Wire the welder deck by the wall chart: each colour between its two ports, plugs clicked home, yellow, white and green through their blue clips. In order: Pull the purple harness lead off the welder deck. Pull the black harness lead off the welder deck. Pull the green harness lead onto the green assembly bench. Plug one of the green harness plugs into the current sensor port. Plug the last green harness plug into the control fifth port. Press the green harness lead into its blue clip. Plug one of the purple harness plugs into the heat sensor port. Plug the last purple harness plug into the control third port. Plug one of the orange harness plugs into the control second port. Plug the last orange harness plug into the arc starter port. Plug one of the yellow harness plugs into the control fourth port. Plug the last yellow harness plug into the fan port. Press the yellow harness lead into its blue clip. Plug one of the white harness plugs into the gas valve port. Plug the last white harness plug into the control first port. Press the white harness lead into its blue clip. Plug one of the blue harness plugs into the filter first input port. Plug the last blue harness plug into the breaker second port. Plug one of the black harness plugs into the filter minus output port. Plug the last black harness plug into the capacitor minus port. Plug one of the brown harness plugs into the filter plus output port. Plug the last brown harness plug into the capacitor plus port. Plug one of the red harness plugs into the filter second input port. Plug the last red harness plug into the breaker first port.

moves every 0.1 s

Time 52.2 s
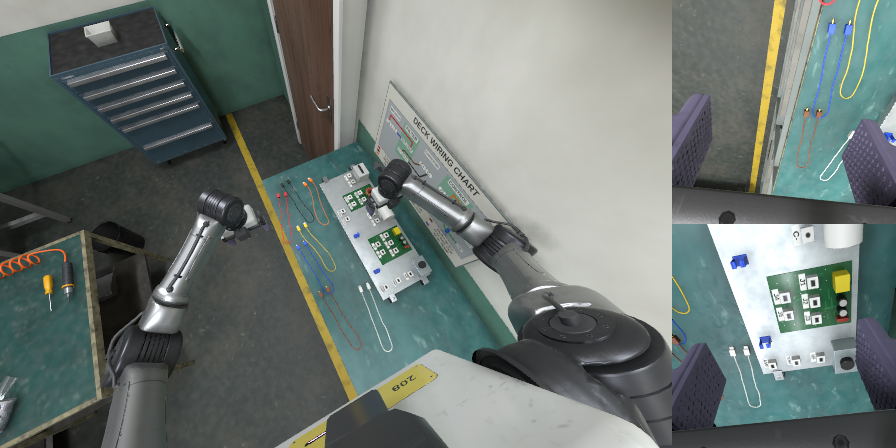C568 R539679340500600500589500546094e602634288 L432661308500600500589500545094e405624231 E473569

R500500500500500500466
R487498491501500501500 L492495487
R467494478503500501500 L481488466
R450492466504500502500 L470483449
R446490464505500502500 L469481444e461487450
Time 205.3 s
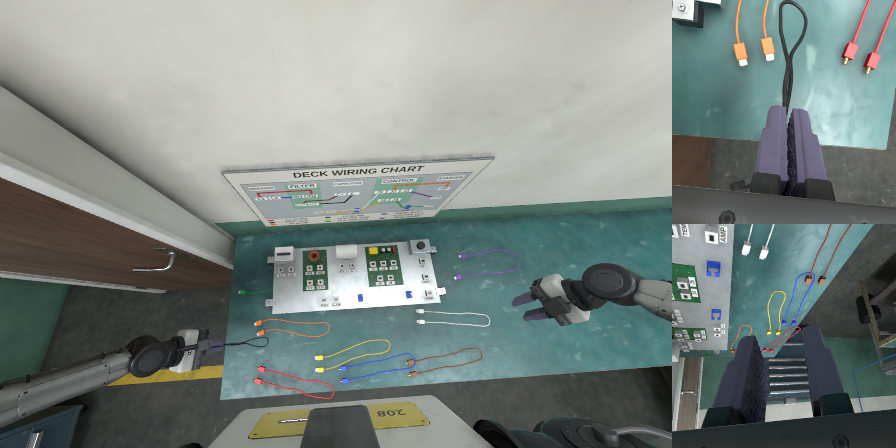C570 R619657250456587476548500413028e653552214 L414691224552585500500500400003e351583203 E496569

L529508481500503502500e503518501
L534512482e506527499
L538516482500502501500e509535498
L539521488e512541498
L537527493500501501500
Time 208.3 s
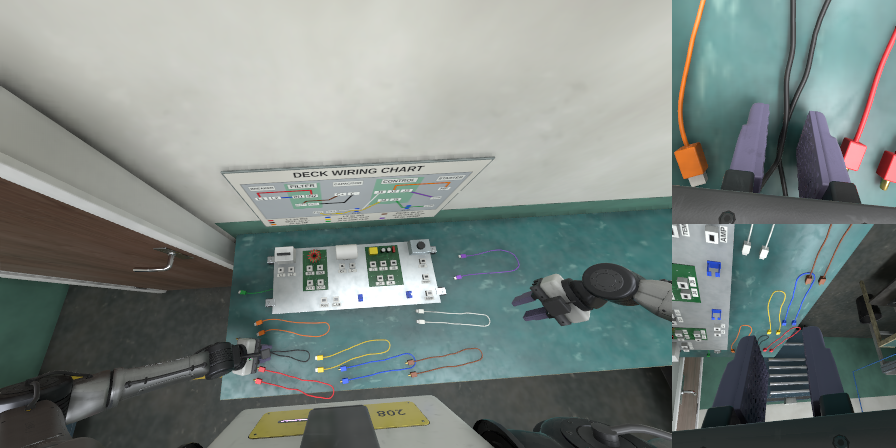C570 R619657250456587476548500413028e653551214 L441724215550587498496500400024e367621206 E496569

L500496500500500501500
L500490500
L499483501500499503500
L497479503500499504500
L496474506500499504500
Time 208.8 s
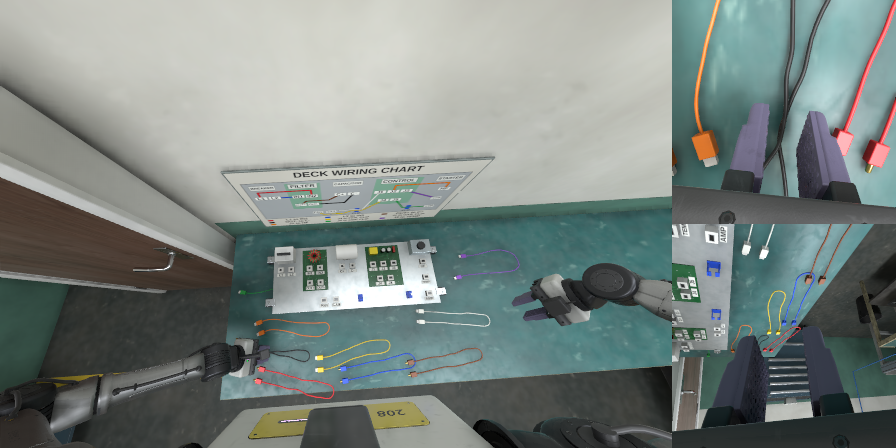C570 R619657250456587476548500413028e653551214 L441717216546589498497500400024e364618204 E496569

L495470512500498505500
L494473525500496506500
L493481538500495505500
L493489549500495504500
L493494554500495504500
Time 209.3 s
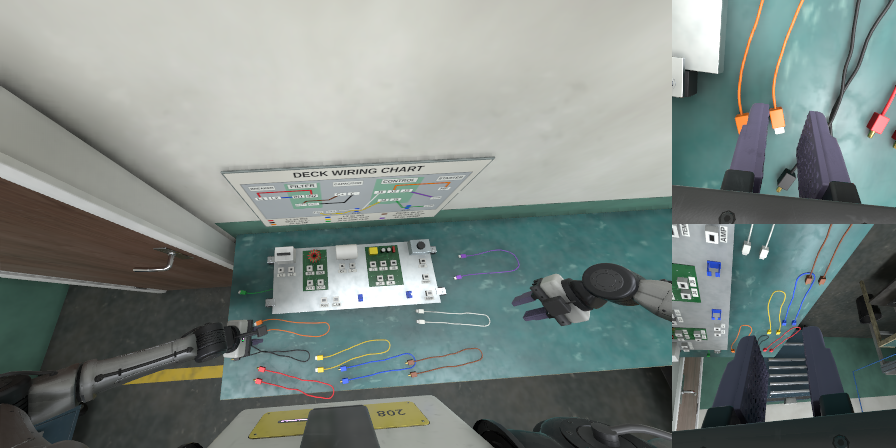C570 R619657250456587476548500413028e653551214 L438707230539592501503500400024e361612208 E496569

L494498557500494503500
L495502558500494503500
L496509557500494502500
L497516553500494502500
L498523540500495501500
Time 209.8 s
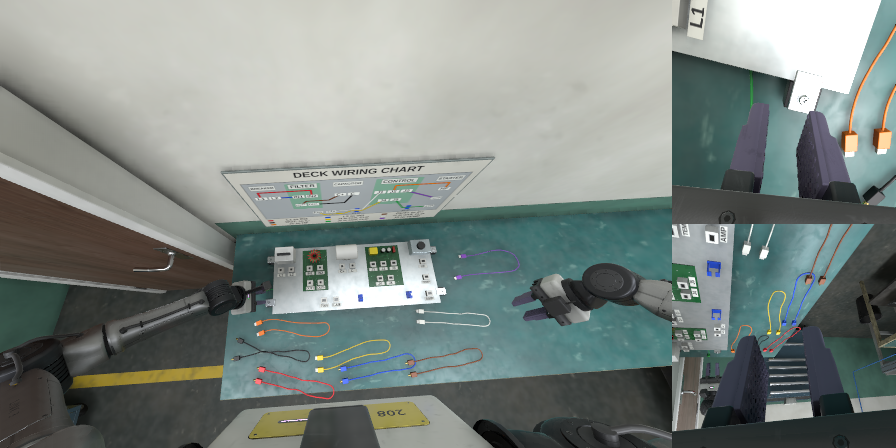C570 R619657250456587476548500413028e653552214 L435711262534594505515500401024e366616221 E496569

L500527525500497500500
L500525512
L500518505
L500509501
R500500500
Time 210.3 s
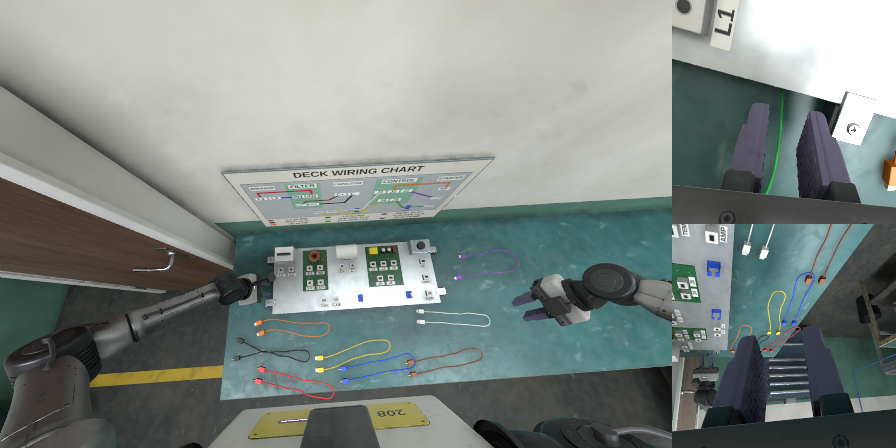C570 R619657250456587476548500413028e653551214 L435720267534594505516500401024e372623225 E496569

hold
L499500500
hold
L500503500500499500500
L500507500500498500500
L500510500500498500500
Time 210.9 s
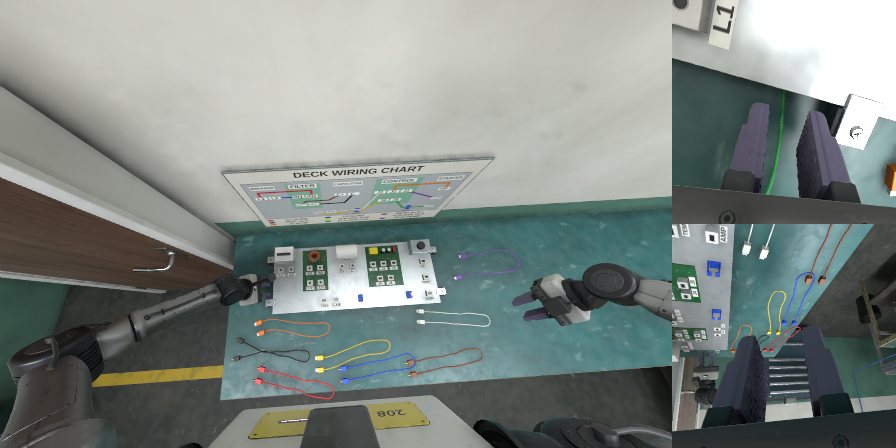C570 R619657250456587476548500413028e653551214 L435722267534594506518500402024e372624225 E496569

L500511500501498501500
L500510501501498500500
L500509500500498500500
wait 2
L500502500500500500476
hold
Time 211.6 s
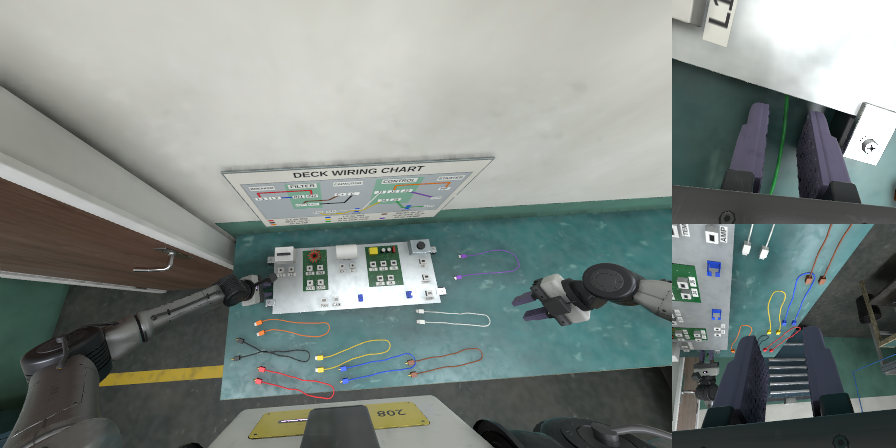C570 R619657250456587476548500413028e653551214 L435726267533594507521500402024e374626225 E496569

hold
hold
hold
hold
hold
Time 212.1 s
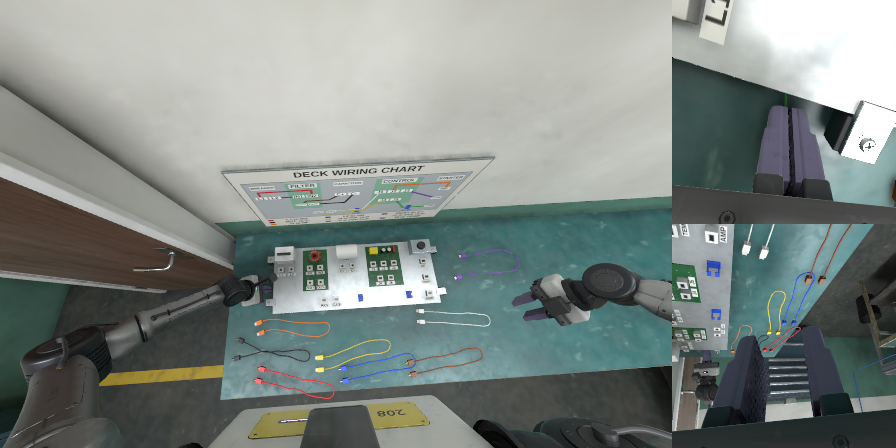C570 R619657250456587476548500413028e653552214 L435726267533594507521500402000e374626225 E496569

hold
hold
hold
L495501500501501500500
L488501499501502500500
L479501498500503500500
